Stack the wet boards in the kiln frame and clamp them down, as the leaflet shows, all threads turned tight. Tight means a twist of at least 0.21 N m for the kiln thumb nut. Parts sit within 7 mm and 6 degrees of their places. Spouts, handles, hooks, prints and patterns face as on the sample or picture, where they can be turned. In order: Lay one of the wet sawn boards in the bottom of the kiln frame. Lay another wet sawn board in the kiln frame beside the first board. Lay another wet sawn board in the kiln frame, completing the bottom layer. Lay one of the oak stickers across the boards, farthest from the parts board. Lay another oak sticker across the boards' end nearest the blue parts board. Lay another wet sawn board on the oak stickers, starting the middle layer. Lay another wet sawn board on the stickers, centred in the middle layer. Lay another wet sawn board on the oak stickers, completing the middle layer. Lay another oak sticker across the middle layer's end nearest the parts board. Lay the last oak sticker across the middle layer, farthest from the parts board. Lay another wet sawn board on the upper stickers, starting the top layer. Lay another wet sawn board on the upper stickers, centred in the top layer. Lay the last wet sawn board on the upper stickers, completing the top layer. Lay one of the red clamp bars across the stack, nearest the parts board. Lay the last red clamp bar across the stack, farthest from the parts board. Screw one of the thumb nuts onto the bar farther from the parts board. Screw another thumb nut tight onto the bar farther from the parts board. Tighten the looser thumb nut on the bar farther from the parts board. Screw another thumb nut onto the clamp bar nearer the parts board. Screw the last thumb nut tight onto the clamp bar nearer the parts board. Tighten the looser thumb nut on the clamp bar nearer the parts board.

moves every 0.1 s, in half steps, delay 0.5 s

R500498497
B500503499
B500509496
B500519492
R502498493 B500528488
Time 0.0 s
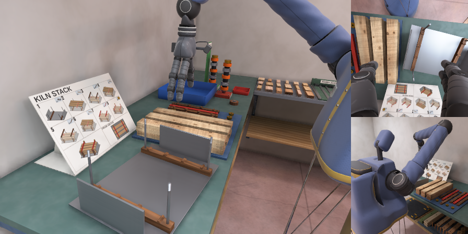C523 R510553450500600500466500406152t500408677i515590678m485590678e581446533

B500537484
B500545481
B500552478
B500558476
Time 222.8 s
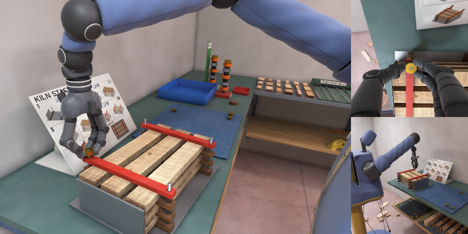C523 R440585393500600501568500573017t500480676i515518677m485520678e535475444

R502502496500604503500
R500502497498602501500e492536512
R500502497500602500500e493526504
R500502497500598500500e494516500
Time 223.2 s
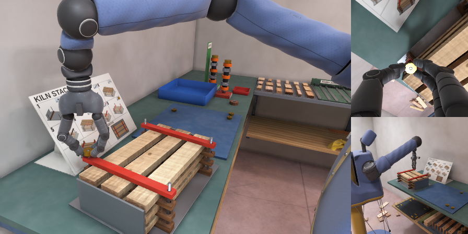C523 R440585394500600501600500505017t500480676i515518677m485520678e533483448

R502502496501598502500e497508500
R502502496501598502500e497508500
R500502497500598500500e496508498
R500502497500596500500e497504497
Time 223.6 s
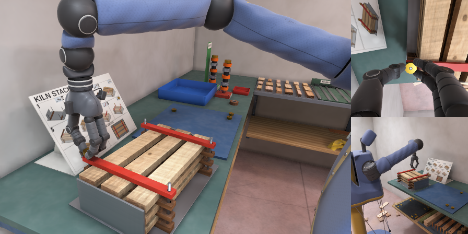C523 R440585394500600500576500435017t500480676i515518677m485520678e532489451

R500502497501598502500e499504498
R502502496501598502500e497508500
R502502496500598500500e497504497
R500502497500596500500e497504497
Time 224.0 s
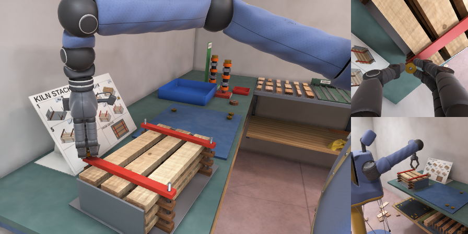C523 R441585394500600500514500401017t500480676i515518677m485520678e532490451

R500502497501598502500e496508498
R502502496501598502500e496506498
R502502496500598500500e497504497
R500502497500598500500e496506495
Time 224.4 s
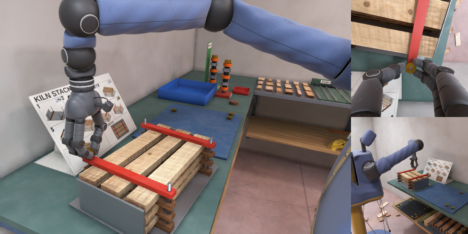C523 R441585394500600500446500416017t500479676i515518677m485520678e532490452

R500502497500588500500t500510496i500493498m500490497e499496493
R500502497500572500500t500501500i500499500m500499500e502478487
Rt500499500i500501500m500501500e506464482
R503500500500488500500t500498500i500503500m500503500
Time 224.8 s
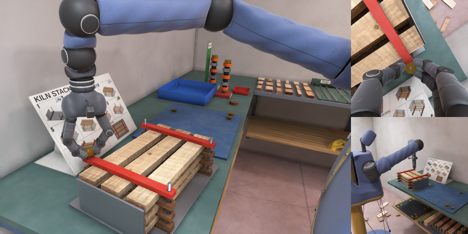C523 R441585393500600500404500472017t500480676i515518677m485520678e532490452

R501500502500446500500t500497500i500504500m500504500
R501498502500418500500t500496500i500504500m500504500
R500496500500404500500
R500492500500398500500i500503500
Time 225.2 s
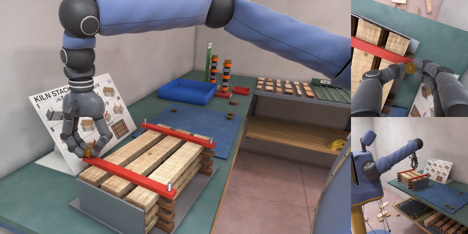C523 R441585393500600500402500521019t500478677i515519678m485521678e533485449

R502494499500398500500i500503500e505466478
R500496500500396500500t500499500
R500496500500396500500
R498496501500398500500e506464471
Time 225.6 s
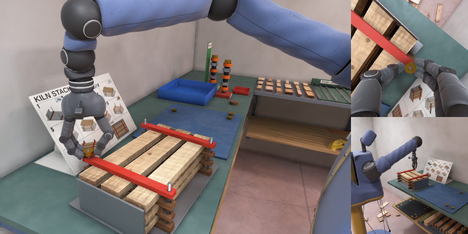C523 R441585393500600500405500468027t500474677i515523678m485525678e535480448

R499498498500398500500
R500498497501394502500
R500498497500392500500e508464467
R499496498500392500500
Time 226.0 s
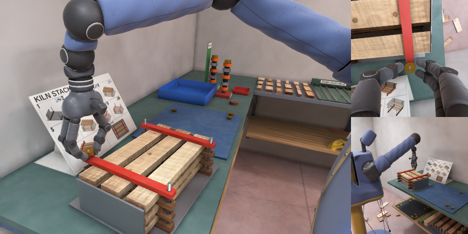C523 R441585394500600500455500411030t500473677i515526678m485526678e536472443

R499496498500392500500
R500498497500392500500e509468458
R500498497500390500500
R502496496500390500500
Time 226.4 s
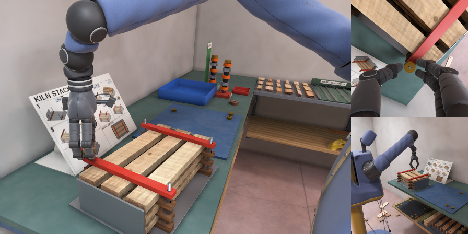C523 R440585394500600501531500405031t500473677i515526678m485526678e539463436

R502494496498394501500
R502496496498404501500e503488479
R503498497500412500500e498498491
R502498499500416500500e495506504
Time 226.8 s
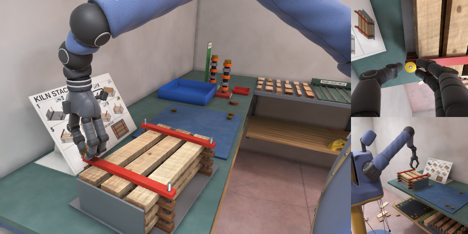C523 R440585393501600501590500457031t500473677i515526678m485526678e541455427

R503498497500416500500e497504503
R503498497500416500500e498506501
R503496497500416500500e498506504
R503498497500418500500e497504500
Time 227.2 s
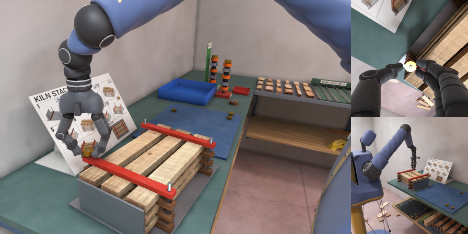C523 R440585393500600501596500528031t500473677i515526678m485526678e542450421

R504498499500418500500e497504500
R504498499500416500500e497508505
R502496499500416500500e497504500
R503498500500418500500e496502498
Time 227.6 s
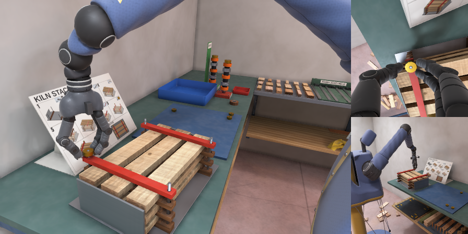C523 R440585392500600501561499579031t500473677i515526678m485526678e543450421

R504498499500416500500e495506504
R503498497500418500500t500504500i500497500m500496500e497506500
R503498497500428500500t500508500i500490500m500495500e497506500
R504496499500442500500t500505500m500495500e497504500
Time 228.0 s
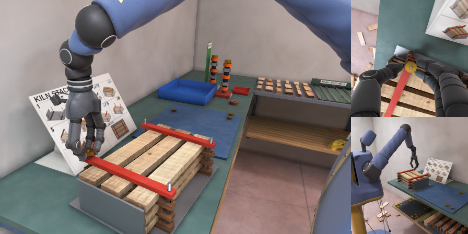C523 R440585393500600501503499600031t500473677i515526678m485526678e543450421

R504498499500466500500t500505500i500496500m500495500
Rt500503499m500497499
R503498497t500512496i500492497m500492497
Rt500519492i500485494m500486494
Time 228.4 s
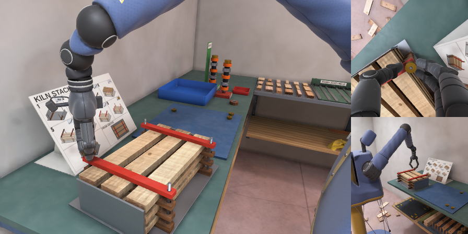C523 R441585392500600501447499585025t500476677i515523678m485524678e543450421

R502498499500504500500t500515494i500487495m500488496
R500496497500524500500i500487495m500488496e490518519
R500496497500548500500e486534541
R500498497500576500500t500515494i500487496m500487496
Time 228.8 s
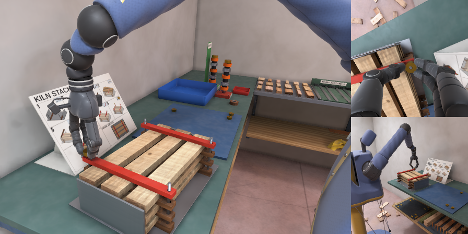C523 R441585393500600501435499576019t500479676i515521678m485521678e544449421

R500498497500598500500t500517493i500485495m500485495
R500498497500608500500t500519491i500483494m500483494
R499498498500610500500t500520491
R499498498500610500500
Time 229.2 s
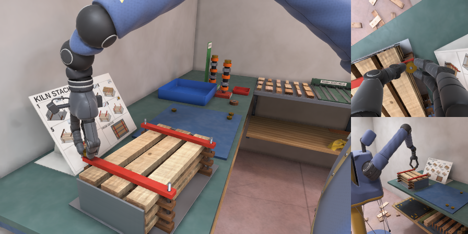C523 R441585392500600500449500586017t500481676i515520678m485521678e542452425

R499498498500608500500
R500498497500600500500
R502498499500590500500
R502498499500592500500e488532513
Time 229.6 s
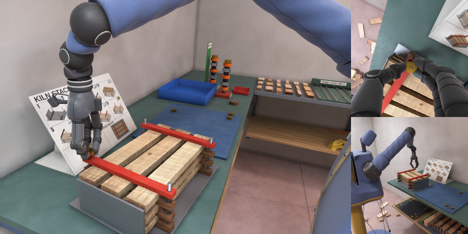C523 R440585392500600500523500597016t500481676i515519678m485520678e539461434

R502498499500602500500
R502498499501606502500
R502498499500606500500
R502498499500604500500
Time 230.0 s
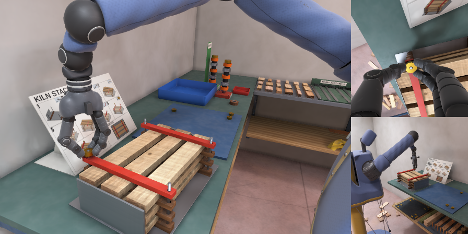C523 R440585393500600500583500556016t500481676i515519678m485520678e537469441

R502498499500604500500e488540513
R503498497501602502500
R503498497501600502500
R503498497500600500500
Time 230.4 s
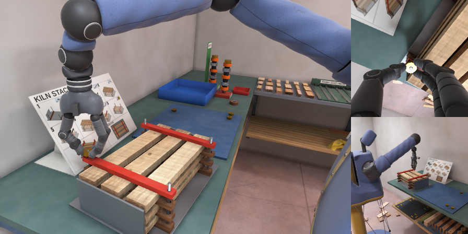C523 R440585394500600500598500483016t500481676i515519678m485520678e535477445

R503498497500600500500e491532508
R503498497500598500500
R502498496501598502500e494520502
R502498496501596502500e497506497
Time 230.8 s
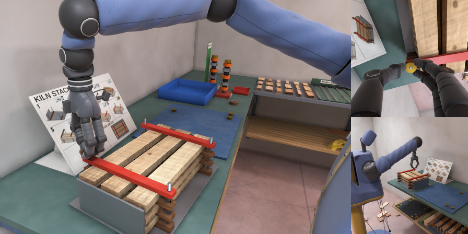C523 R440585394500600501560501420016t500481676i515519678m485520678e533484449

R503498495500594500500e497504497
R502498496500594500500e497504497
R502498496500594500500e497502497
R502498496501594502500e497502497
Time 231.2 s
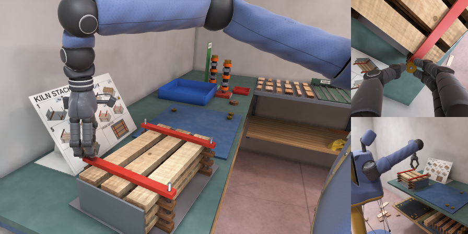C523 R441585394500600500490500401016t500481676i515519678m485520678e532490452

R502498496501594502500e497504497
R502498496500594500500e496506495
R500498494500596500500t500518492i500485494m500485495e498502494
R500498494500584500500t500508497i500493498m500493498e501490492
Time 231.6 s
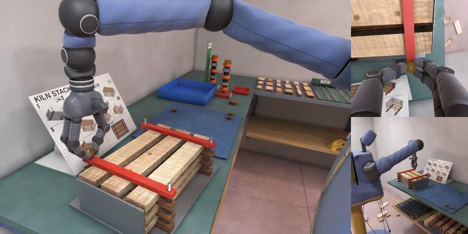C523 R441585394500600500434500425016t500481676i515519678m485519678e532490452

R502498496500566500500t500499500i500501500m500501500e504474486
R500498497500526500500t500498500i500502500m500502500e507464484
R502498499500478500500t500498500i500503500m500503500
R500498500500438500500t500497500i500504500m500504500
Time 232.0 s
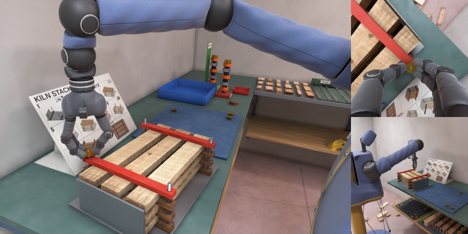C523 R441585393500600500400500494016t500481676i515519678m485520678e532489452

R500498500500414500500t500495500i500505500m500505500
R500498500500402500500m500505500
R500496500500398500500m500502500
R500498500500396500500e507468481
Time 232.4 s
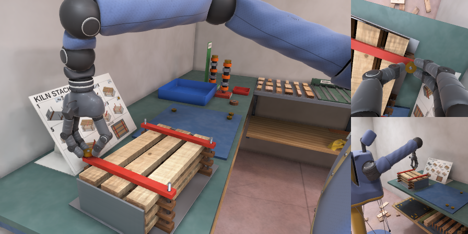C523 R441585393500600501401500514021t500478676i515521678m485522678e534483449

R500496500500396500500m500499500
R500496500500396500500
R499496498500394500500e506464471
R499498498500392500500
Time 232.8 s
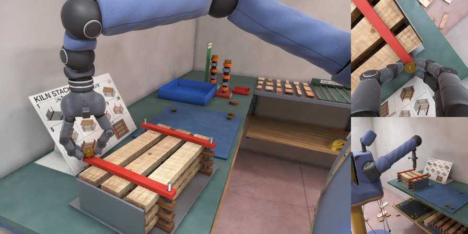C523 R441585393500600501415500448030t500473676i515526678m485527678e535478446

R500496497500392500500
R502496499500392500500e508462464
R499498498500390500500
R500498497500390500500
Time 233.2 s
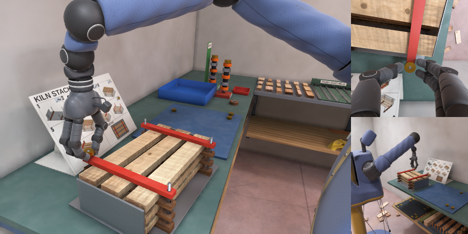C523 R440585394500600501477501403030t500473676i515526678m485526678e537469441

R500498497500392500500e509468458
R500496497500392500500
R500496494500392500500
R502496496498396501500
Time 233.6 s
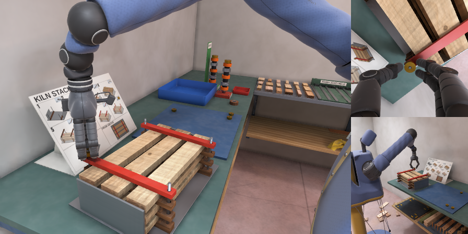C523 R440585394500600501554500416030t500473676i515526678m485526678e539460433

R503496497498404501500e501492486
R503496500500412500500e497502500
R502498499500416500500e494508505
R503498497500416500500e495508507
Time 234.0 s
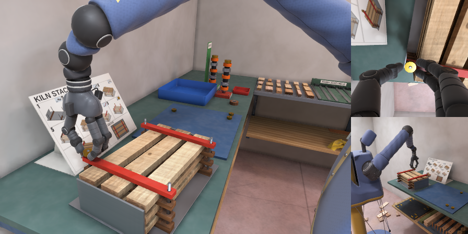C523 R440585393500600501598500481030t500473676i515526678m485526678e542453423

R503498497500418500500e498504501
R503498497500418500500e497504500
R503496497500416500500e495508504
R503496497500416500500e497504500
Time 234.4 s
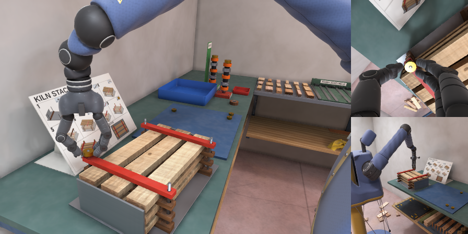C523 R440585393500600501588499547030t500473676i515526678m485526678e542451421

R504498499500416500500e497504500
R504498499500416500500e497506505
R504498499500418500500e497504500
R503498500500418500500e497504497
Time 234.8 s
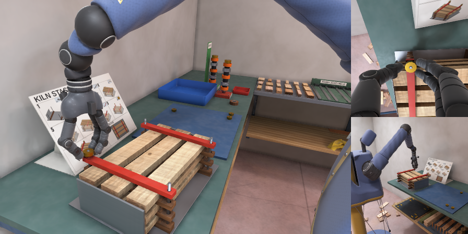C523 R440585392500600501544499590030t500473676i515526678m485526678e542451422

R503496497500420500500t500506500i500494500m500493500e498502494
R503496497500430500500t500501500i500499500m500499500e496504501
R503498497500450500500t500508498i500494498m500494498
R503500500500474500500t500504500i500495500m500499500
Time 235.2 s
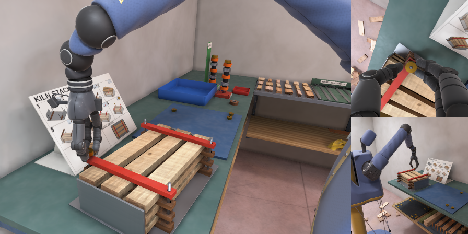C523 R441585393500600501483499599030t500473676i515526678m485526678e543450421

R502498499i500496500m500501500
Rt500499500i500501500m500500501
Rt500508497i500495498m500493498
R502498499500510500500t500516493i500489495m500486495
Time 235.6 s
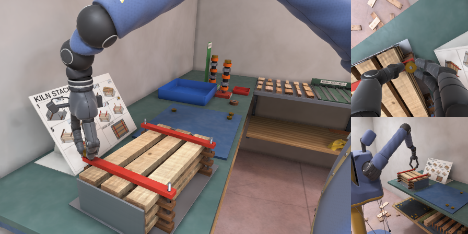C523 R441585392500600500438500578024t500476676i515523678m485523678e543449421

R500498497500530500500i500488496m500486495e489526528
R500498497500556500500t500516494i500487496m500486495e484542548
R500498497500584500500t500517493i500486495m500484494
R500498497500602500500t500518492i500485495m500484494
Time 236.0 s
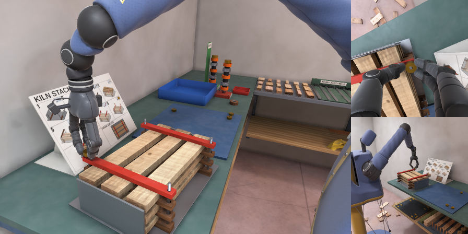C523 R441585393500600501435500576020t500479676i515521677m485522678e543449420

R500498497500610500500i500486495
R499498498500610500500
R499498498500610500500
R500498500500606500500
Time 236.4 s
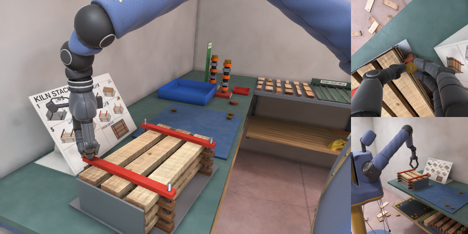C523 R441585392500600500469500595016t500481675i515519677m485520677e541455428

R502498499502596499500
R502498499502590499500e488534513
R502498499501594502500
R502498499501602502500e489536518
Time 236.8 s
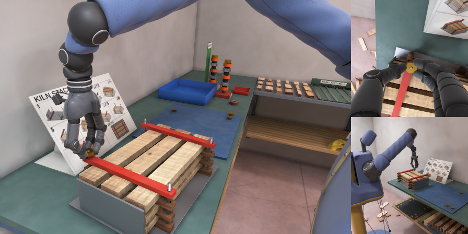C523 R440585392500600500548500588016t500481675i515519677m485520677e538464437

R502498499500606500500
R502498499500606500500
R502498499500604500500
R503498497500602500500
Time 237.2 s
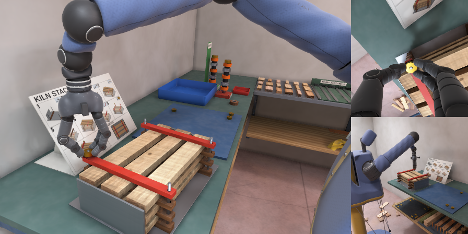C523 R440585393500600501594500535015t500481675i515519677m485520677e536471442

R503498497500602500500e490538513
R503498497500600500500
R503498497500600500500
R503498497501598502500e494528508
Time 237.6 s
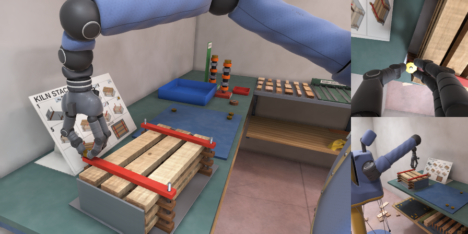C523 R440585394500600501591500459015t500481675i515519677m485520677e534479446

R505500496501598502500
R503498495500598500500e494520502
R502498496500596500500e497510500
R502500496500594500500e497502497
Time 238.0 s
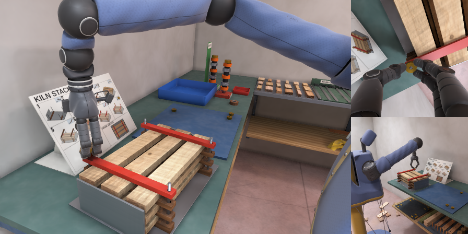C523 R440585394500600500538500408015t500481675i515519677m485520677e533487450

R502498496501594502500e499502498
R502498496501594502500e499504498
R502500496500594500500e497506497
R502498496500594500500e499500496
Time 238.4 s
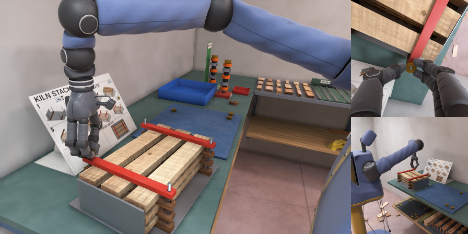C523 R441585394500600500468500405015t500481675i515519677m485520677e532490452

R500498494501596502500e499500496
R500498494501592502500t500514494i500490496m500488496e499500496
R502498496498578501500t500505498i500496499m500496499e500488494
R500498497500556500500t500499500i500501500m500501500e505472488
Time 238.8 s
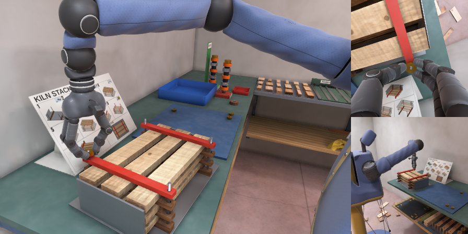C523 R441585394500600501414500449015t500481675i515519677m485520677e532490452

R500498497500512500500t500498500i500502500m500502500e505470485
R502498499500466500500t500497500i500503500m500503500
R500498500500430500500t500497500i500503500m500503500
R500498500500410500500
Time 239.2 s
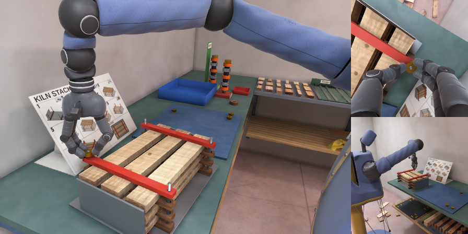C523 R441585393500600501401500512016t500481675i515519677m485520677e533488451

R500498500500400500500m500502500
R500496500500398500500m500500499e506468482
R500498500500396500500m500499500
R500496500500396500500t500499500i500502500m500500501e508462475
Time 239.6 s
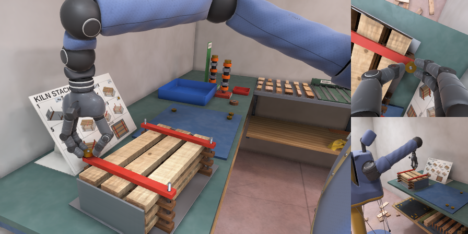C523 R441585393500600501400500496023t500477676i515522677m485523677e534482448

R500498500500394500500m500501501
R499496498500394500500t500498500
R499498498500392500500t500498501e505466466
R499498498500392500500i500501501m500501500
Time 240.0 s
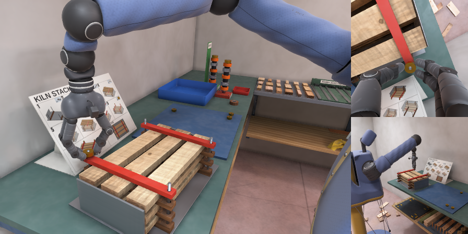C523 R441585393500600501430500428025t500476676i515523677m485524677e536475445

R500496497500392500500
R500496497500390500500t500499500e507464459
R500496497500390500500
R500496497500392500500
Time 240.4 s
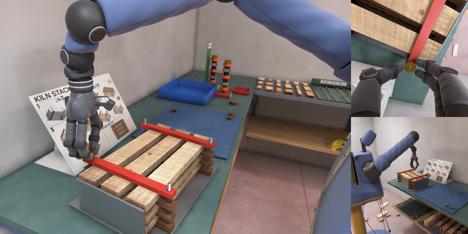C523 R440586394500600501503501400028t500474676i515525677m485525678e538466439

R502498496500392500500e508470457
R500496497500392500500
R500496497498398501500e505482472
R502498496498408501500e499498493
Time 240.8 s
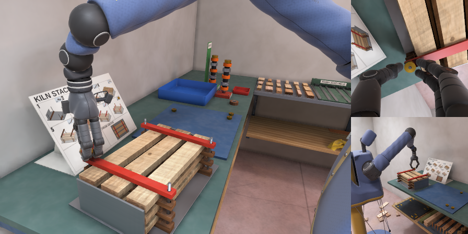C523 R440585393500600501575500433030t500473676i515526678m485526678e540458430

R503498500500414500500e497506503
R503498497500418500500e497504500
R503496497500418500500e497504500
R503496497500416500500e495506504
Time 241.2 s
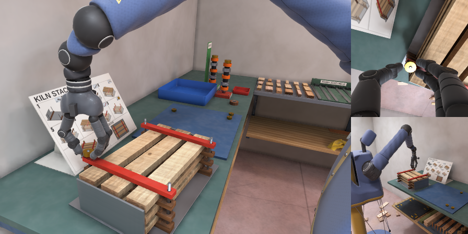C523 R440585393500600501600500506031t500472676i515526678m485526678e542451421

R503496497500416500500e495508507
R503498497500416500500e495508504
R504498499500418500500e497506500
R504498499500418500500e499500496
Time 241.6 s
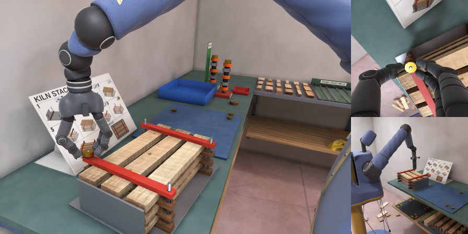C523 R440585393500600501577499564031t500472676i515526678m485526678e542451421

R504496499500416500500e497502497
R503496497500416500500e495506504
R502498499500416500500i500499500m500499500e496506501
R503498500500424500500t500509500i500495500m500495500e496504498
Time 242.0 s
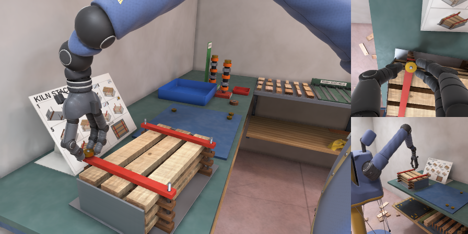C523 R440585392500600501525499597031t500472676i515526678m485526678e543451422

R504498499500436500500t500510500e497504500
R503498497500456500500t500504500i500495500m500495500
R503498497500480500500t500501500i500495500m500499500
Rt500499500i500495500
